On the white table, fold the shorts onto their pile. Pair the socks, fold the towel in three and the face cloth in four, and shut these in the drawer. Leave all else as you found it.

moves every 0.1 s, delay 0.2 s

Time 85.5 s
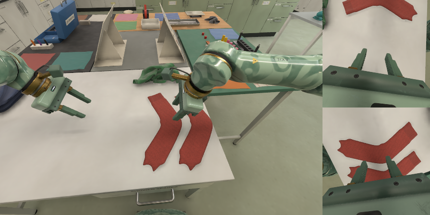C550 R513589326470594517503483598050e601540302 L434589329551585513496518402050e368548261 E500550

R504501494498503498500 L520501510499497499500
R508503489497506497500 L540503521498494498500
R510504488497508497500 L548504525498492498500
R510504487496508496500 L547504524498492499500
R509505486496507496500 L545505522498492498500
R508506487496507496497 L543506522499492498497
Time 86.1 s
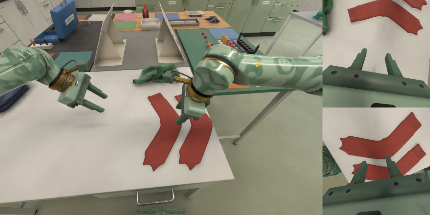C550 R517591321476596515513487598050e601540302 L453591339552584515507514401050e377554276 E500550

R509506489496508496497 L542506522499492498500
R509506489496508496500 L541506521498492498500
R508507489496507496500 L540507520498491498500
R507508489496507496500 L539508519499491498500
R507508489496507496500 L538508518499492498500
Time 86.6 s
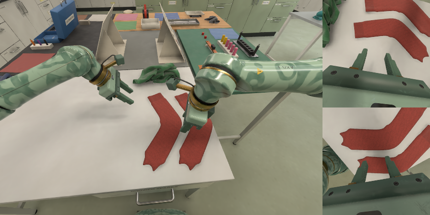C550 R522594315485598511527493596047e602540302 L475595351552583519522509403047e393560292 E500550

R507509490496507497500 L536508517498492498500
R506509491497508497500 L535509516498492498500
R506509491497508496500 L534509516499492497500
R506509491496507496500 L533509515499492498500
R505509492496507496500 L531509514498492498500
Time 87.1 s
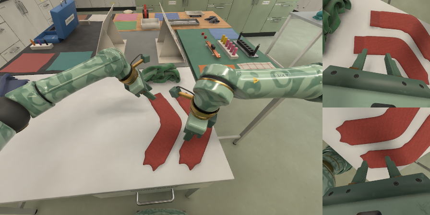C550 R525600310493600506540497592047e601542302 L495600360552582524536504407047e410563302 E500550

R505510492496508496500 L530509513498492498500
R505510492496507496500 L529510512499492498500
R504511494498504498500 L529511512
R503512494 L529512511500498499500
R503514494 L529514511
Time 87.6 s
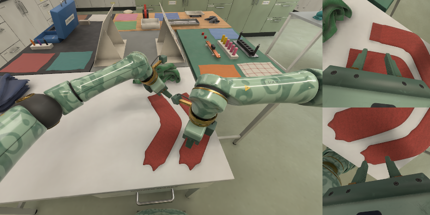C550 R528605306500600500551500586047e600545302 L511605368551581528547500412047e428565306 E500550

R503515494 L529516511
R503516495 L528517510
R503517495 L527517509
R503517496 L523516508
R502516496 L519515507
